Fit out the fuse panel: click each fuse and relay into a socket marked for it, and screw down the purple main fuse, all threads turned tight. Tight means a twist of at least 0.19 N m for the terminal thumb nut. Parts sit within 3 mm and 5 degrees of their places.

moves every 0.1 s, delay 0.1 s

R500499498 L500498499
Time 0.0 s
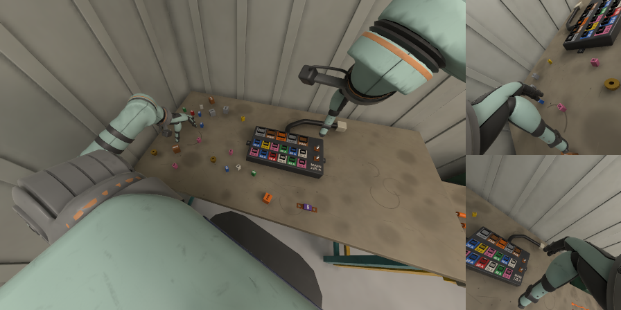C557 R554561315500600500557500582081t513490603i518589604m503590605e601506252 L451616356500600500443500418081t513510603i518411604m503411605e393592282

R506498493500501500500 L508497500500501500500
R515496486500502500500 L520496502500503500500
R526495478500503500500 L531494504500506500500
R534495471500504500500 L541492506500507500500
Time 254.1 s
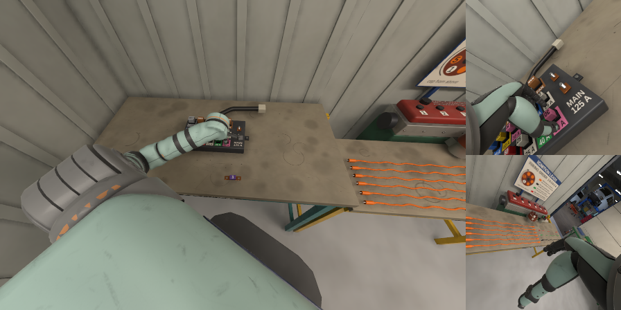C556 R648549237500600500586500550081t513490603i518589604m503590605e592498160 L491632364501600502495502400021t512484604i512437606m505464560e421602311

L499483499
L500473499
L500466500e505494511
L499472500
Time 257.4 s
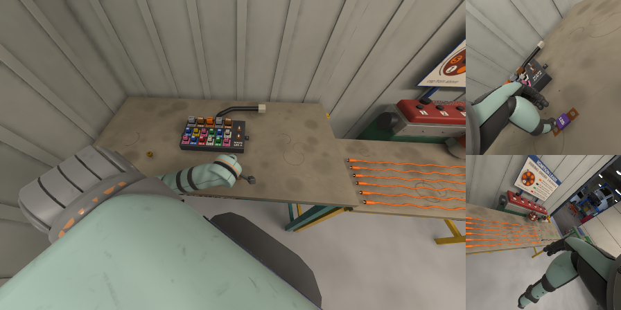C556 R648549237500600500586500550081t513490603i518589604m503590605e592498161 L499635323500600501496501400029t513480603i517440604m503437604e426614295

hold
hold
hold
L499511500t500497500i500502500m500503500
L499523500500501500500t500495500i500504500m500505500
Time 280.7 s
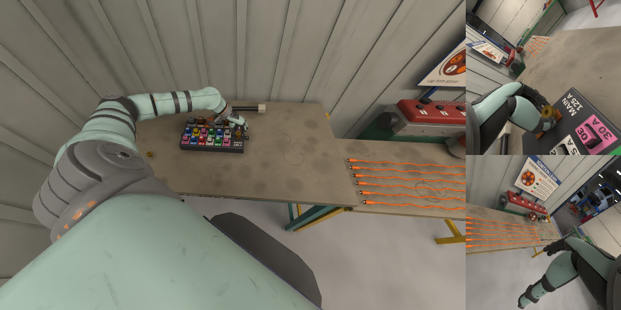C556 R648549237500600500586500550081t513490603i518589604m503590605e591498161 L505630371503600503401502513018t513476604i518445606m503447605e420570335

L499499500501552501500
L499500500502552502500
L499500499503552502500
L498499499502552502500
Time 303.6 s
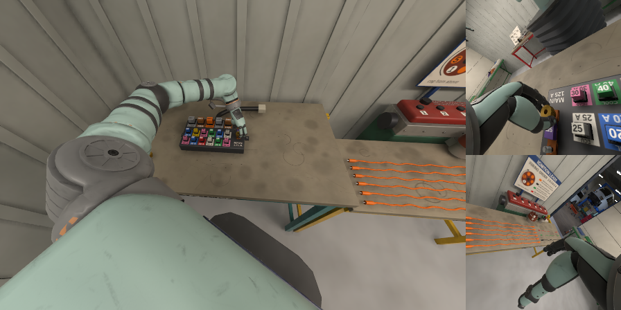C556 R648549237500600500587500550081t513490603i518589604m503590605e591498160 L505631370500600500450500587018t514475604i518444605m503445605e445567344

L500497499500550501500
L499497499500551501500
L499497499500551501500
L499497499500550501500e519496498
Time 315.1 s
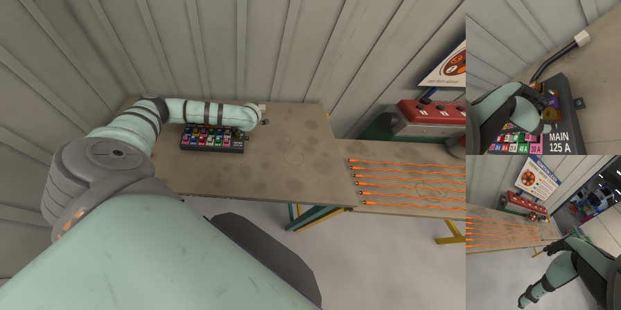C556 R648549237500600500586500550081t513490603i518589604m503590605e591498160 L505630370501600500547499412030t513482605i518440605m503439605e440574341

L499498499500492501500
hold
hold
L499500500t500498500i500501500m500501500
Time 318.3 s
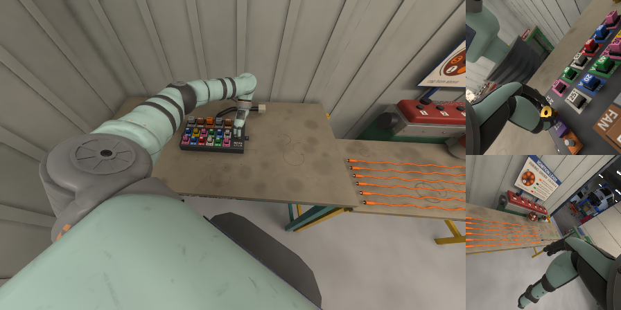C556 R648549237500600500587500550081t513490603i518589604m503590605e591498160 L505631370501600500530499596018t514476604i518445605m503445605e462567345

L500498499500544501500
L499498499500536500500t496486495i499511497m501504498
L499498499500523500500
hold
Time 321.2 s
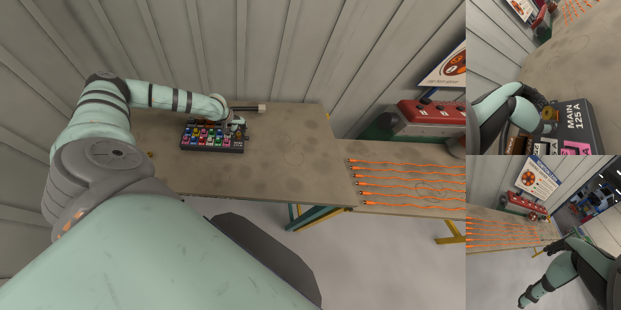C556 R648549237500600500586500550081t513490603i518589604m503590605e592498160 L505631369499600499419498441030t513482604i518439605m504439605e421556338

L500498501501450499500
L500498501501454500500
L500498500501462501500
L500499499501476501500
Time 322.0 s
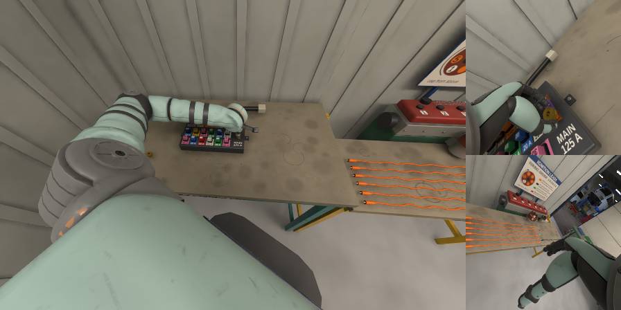C556 R648549237500600500586500550081t513490603i518589604m503590605e591498160 L505630370500600500492500400030t513482604i518439605m504439605e430570339

hold
hold
L500500500
hold
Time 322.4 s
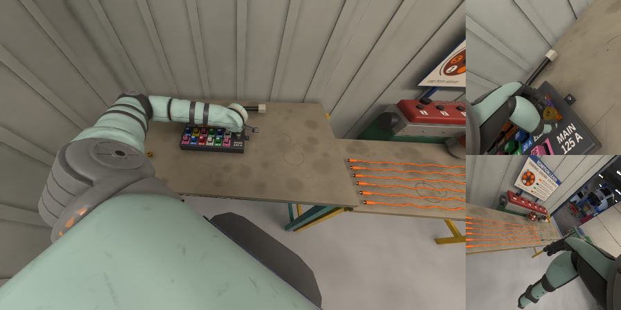C556 R648549237500600500586500550081t513490603i518589604m503590605e592498160 L505630370500600500492500400030t513482604i518439605m504439605e430570339

hold
Lt499499500m500501500
L497499500t499494500i500505500m500507500
L496500500t500488500i500511500m500512500
Lt500493500i500511500m500511500
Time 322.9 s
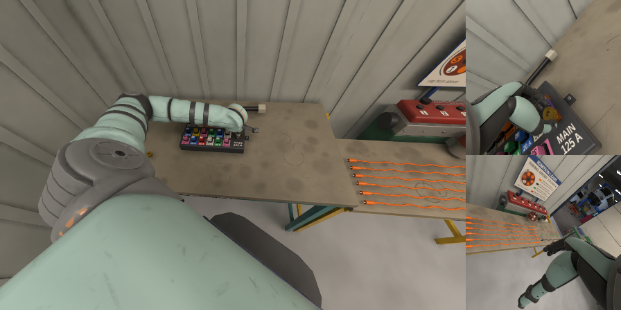C556 R648549237500600500586500550081t513490603i518589604m503590605e592498160 L505631370500600500492500400027t513480604i518440605m504441606e430570339

L499500500t500495498i500501499m500499499
Lt502478492i499511495m500501497
Lt504463482i499521490m500507495
Lt506459477i499526488m500511494
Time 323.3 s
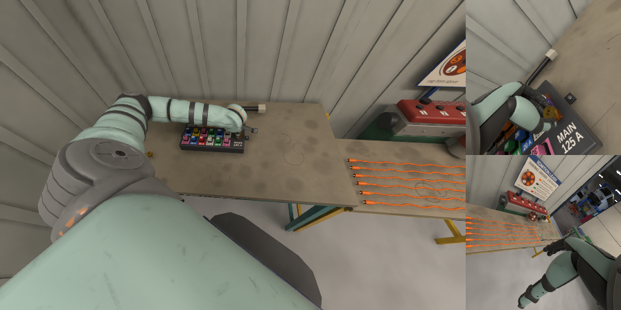C556 R648549237500600500586500550081t513490603i518589604m503590605e592498160 L505631370500600500492500400019t513478605i518445605m504447605e430570339

hold
Lt508460476i497528486m501512494
L499499501500501500500m501512495
L499499501500505500500
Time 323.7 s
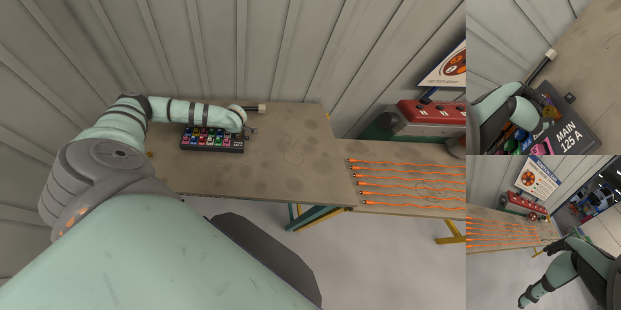C556 R648549237500600500586500550081t513490603i518589604m503590605e592498161 L504631370500600500492500400015t511475604i519445605m503449604e430570339

L500499501500510500500
L500499501500515499500
L500499501500518499500
L500499501500520500500
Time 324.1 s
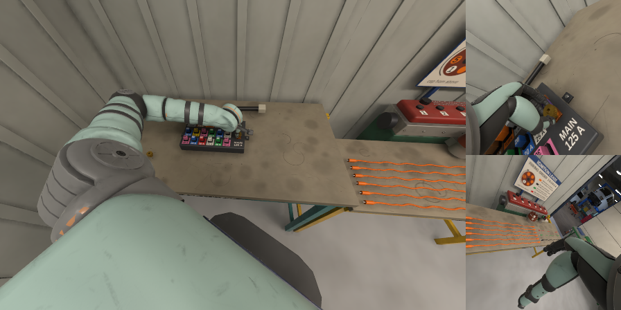C556 R648549237500600500586500550081t513490603i518589604m503590605e592498161 L505631370500600500475500403015t513475604i519445605m503450604e427569339

L501499500500520500500
L501498500500517500500
L502498500500513500500i498529485m501508496
L502499499500508500500
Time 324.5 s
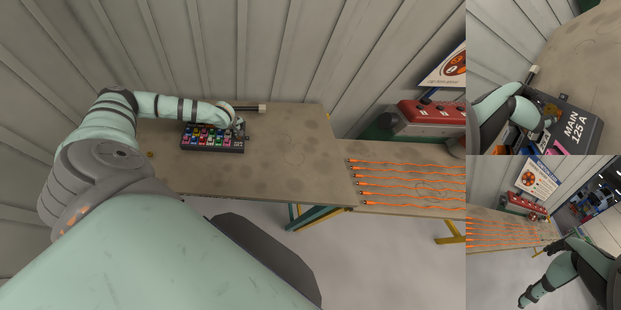C556 R648549237500600500586500550081t513490603i518589604m503590605e592498160 L504631371500600500450500413014t518475604i519444605m503453603e423565338

hold
hold
L503498498499504499500t498460477m500506497
L504498498499507499500
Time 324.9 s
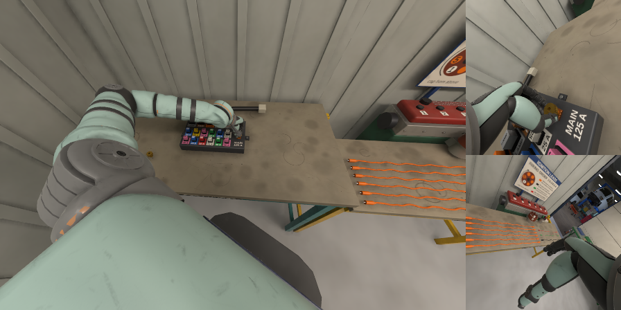C556 R648549237500600500586500550081t513490603i518589604m503590605e592498160 L504631371500600500446500416014t519475604i516444605m504453603e422564337

L504498498500508500500
L503498498500508500500
hold
L504498498500502500500t496461477i501531485
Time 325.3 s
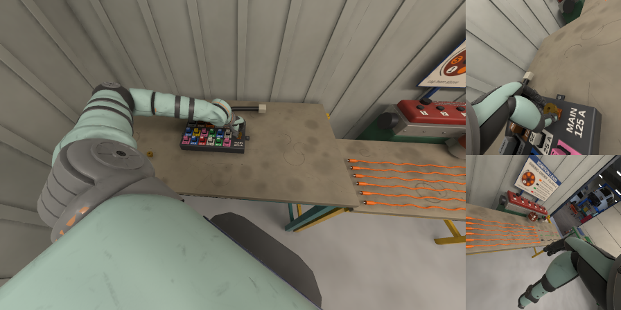C556 R648549237500600500586500550081t513490603i518589604m503590605e592498160 L505631370500600500438500422013t519474604i516444605m503453603e422563337

hold
hold
L504498498500503499500
L504499497500505499500t495461477
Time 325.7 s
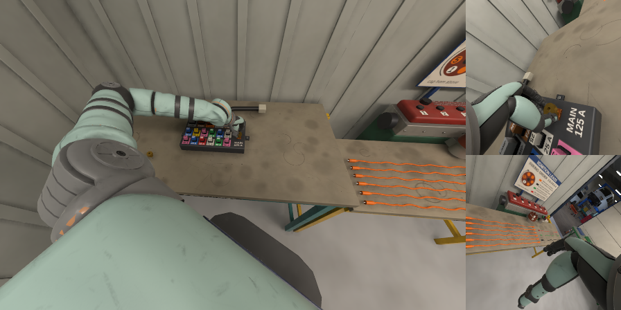C556 R648549237500600500586500550081t513490603i518589604m503590605e592498160 L505631370500600500437500422013t519474604i516444605m503453603e422562337

L505499497499505500500
L505499497499505500500
Lt494461477i501531484
hold
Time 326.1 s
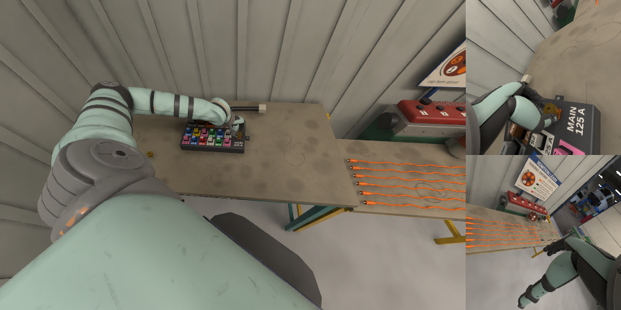C556 R648549237500600500586500550081t513490603i518589604m503590605e593498160 L505631370500600500432500426013t518474604i516444605m503453603e422562337

hold
L504498497t496478491i501517494m501503498
Lt505500500i499500500m500501500
Lt511515506i499496501m499497501
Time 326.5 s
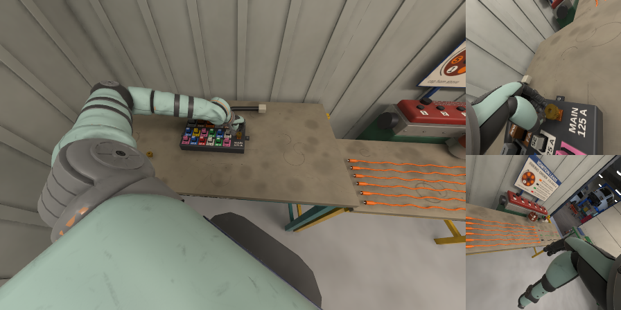C556 R648549237500600500586500550081t513490603i518589604m503590605e592498159 L505631371500600500432500426000t505458597i517447604m503453602e421561337

Lt510517506i499494501m499498500
Lt510517505i500495500m500497500
Lt510518505i500496500m500497500
Lt511528506i500491500m500489501
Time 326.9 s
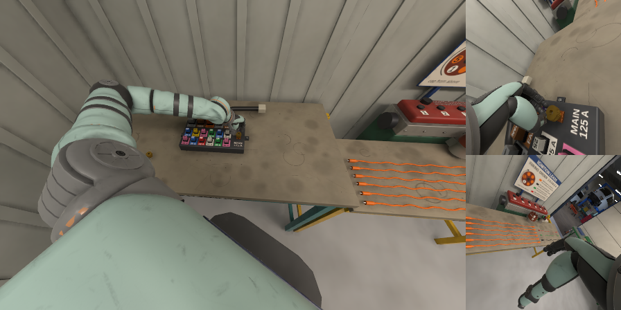C556 R648549236500600500586500550081t513490603i518589604m503590605e591498159 L505630371500600500432500427004t505463598i516441605m503450603e421561337

Lt512535505i501488500m500484501
Lt515535503i501491500m501486501
Lt507517500i501497500m501491501
Lt499498500i501501500
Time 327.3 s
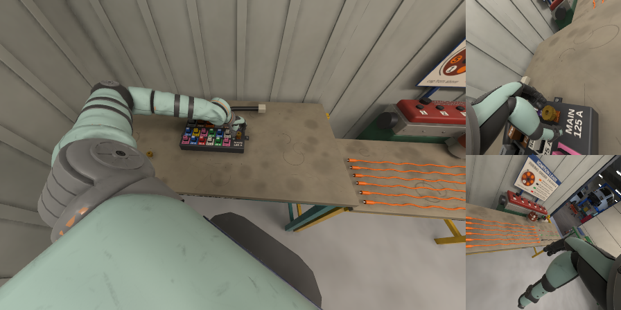C556 R648549237500600500586500550081t513490603i518589604m503590605e592498161 L505631370500600500432500427052t518497604i517430605m503435604e421562338

Lt495491501i501502500
Lt495492501
Lt497495500
hold
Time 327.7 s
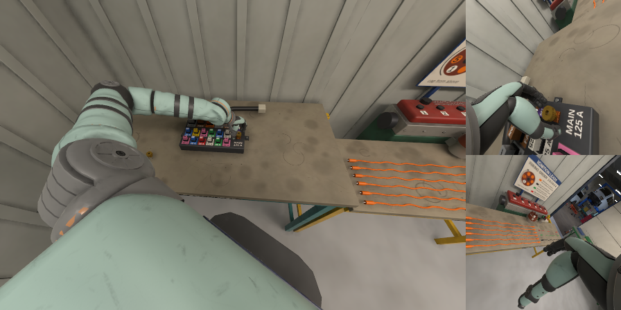C556 R648549237500600500586500550081t513490603i518589604m503590605e592498160 L505631370500600500432500427046t513491605i518432605m503432605e421562337

hold
L498492499
L496480499
L485476497500496500500
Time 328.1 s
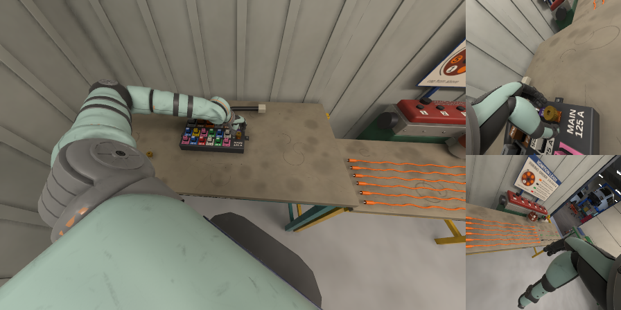C556 R648549237500600500586500550081t513490603i518589604m503590605e592498160 L505629370500600499432500427044t513489604i518432605m503432605e421561337

L468481494500490500500
L456489491500486500500
L450495490500484500500
L448499490500483500500
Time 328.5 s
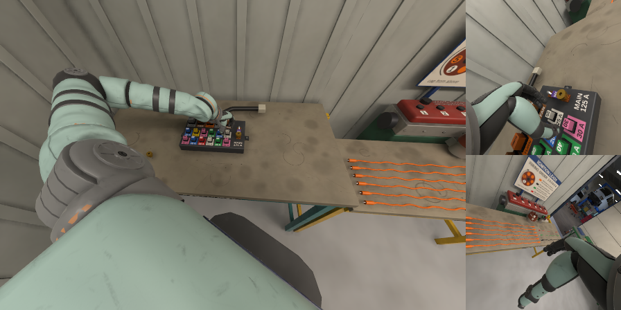C556 R648549237500600500586500550081t513490603i518589604m503590605e592498160 L490622367500600500445500417044t513489604i518432605m503432605e411551332

L448499491500483500500
L449499491500483501500
L449499490499483501500
L449499490499483500500
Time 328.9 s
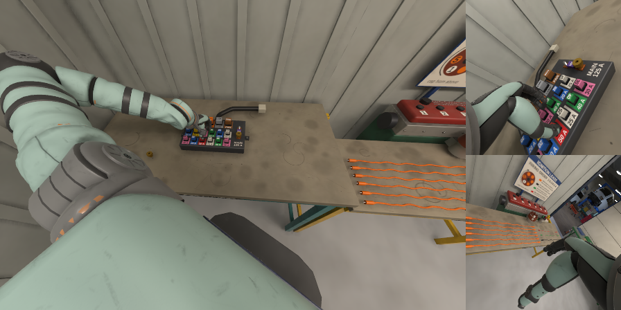C556 R648549237500600500586500550081t513490603i518589604m503590605e592498160 L467622363500600500468500405044t513489604i518432605m503432605e401539323

L448499490500483500500
L448499491500483501500
L449498491500483501500
L449500490500483501500
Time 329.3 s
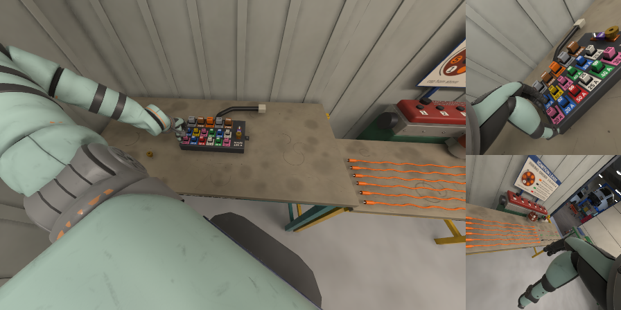C556 R648549237500600500586500550081t513490603i518589604m503590605e592498160 L444622359500600500494500400044t513489604i518432605m503432605e399524315

L449502490500483500500
L450506491500483500500
L452514492499483501500
L456519493499484501500
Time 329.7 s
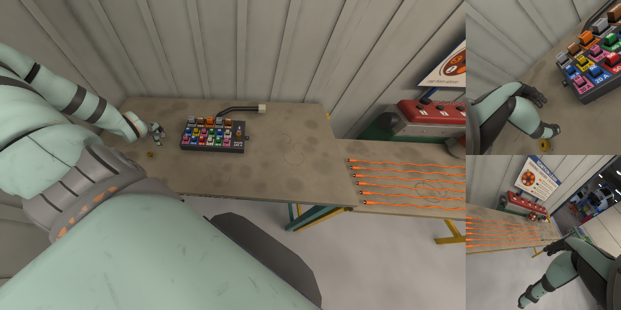C556 R648549237500600500586500550081t513490603i518589604m503590605e592498161 L421625355501600500520500402044t513489604i518432605m503432605e400515310

L462521493500485500500
L469518494500488501500
L476513495500491501500
L486508497500494501500
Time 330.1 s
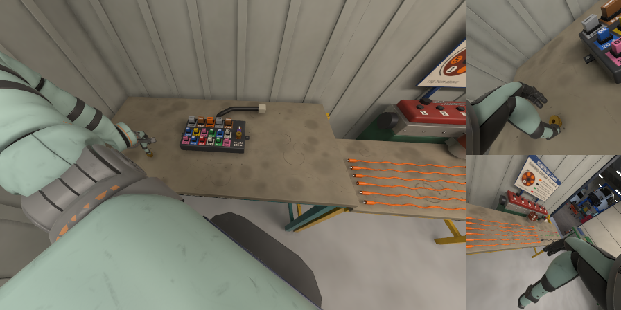C556 R648549237500600500586500550081t513490603i518589604m503590605e592498160 L405633352501600500540499408044t513489604i518432605m503432605e398520311

L495502499
hold
hold
hold
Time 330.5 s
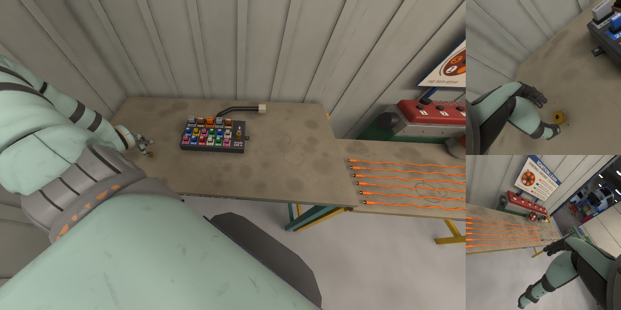C556 R648549237500600500586500550081t513490603i518589604m503590605e592498160 L403635352500600499543500410044t513489604i518432605m503432605e397522312

hold
hold
L501499500
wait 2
L501508499t500497500i500503500m500503500
L502516498501500499500t500495500i500505500m500505500
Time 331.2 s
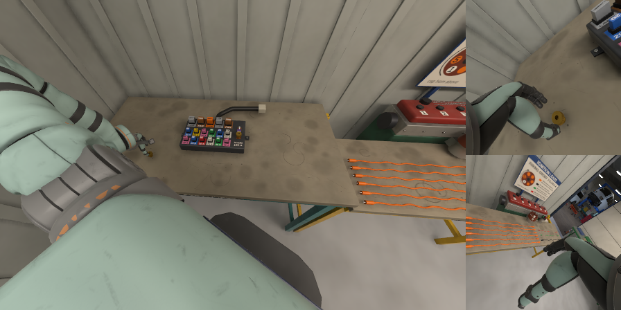C556 R648549237500600500586500550081t513490603i518589604m503590605e592498160 L403636352500600500543500410044t513489604i518432605m503432605e397522312

L501516499i500505500
L500512500t500496500i500505500m500505500
L500506499t500496500i500504500m500505500
Li500504500m500505500
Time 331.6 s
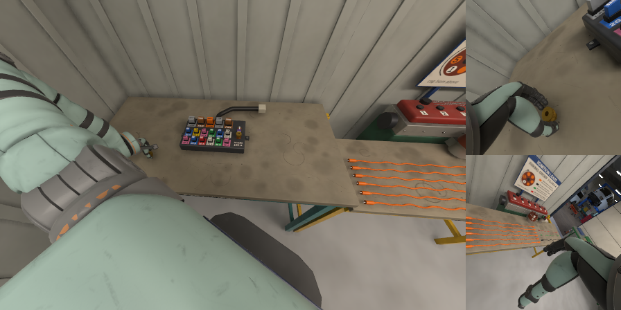C556 R648549237500600500586500550081t513490603i518589604m503590605e592498160 L404643351501600500543500410033t513484604i518438605m503438605e396529314

Lt500496500i500504500m500505500
Lt500496500i500504500m500505500
Lt500496500i500504500m500505500
Lt500496500i500504500m500505500
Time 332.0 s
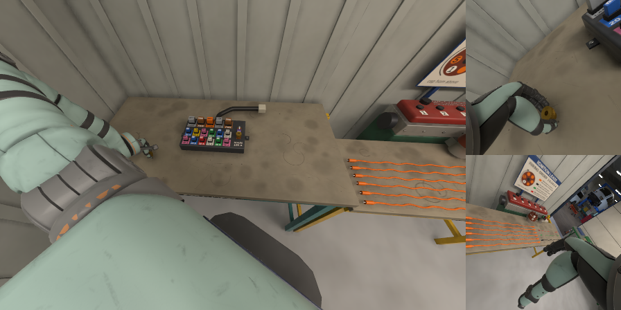C556 R648549237500600500586500550081t513490603i518589604m503590605e592498160 L403643351501600500543500410023t513480604i518443605m503444605e396530314

Lt500501500i500504500m500501500
L500497500t500499500i500501500
L500490500t500493498i500502499m500502499
L501480500t501487497i500505498m500504498
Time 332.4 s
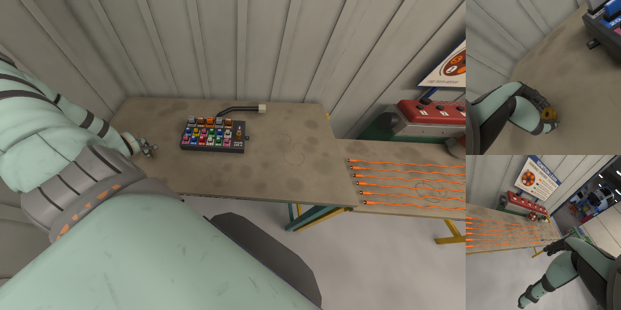C556 R648549237500600500586500550081t513490603i518589604m503590605e592498160 L404642351501600500543500410022t513480605i518445605m503446605e396529314

L505469501t501490498i500505499
L511462503t500491498
L525465507t500490498i499506499
L539473511t500488497i499507498m500504499
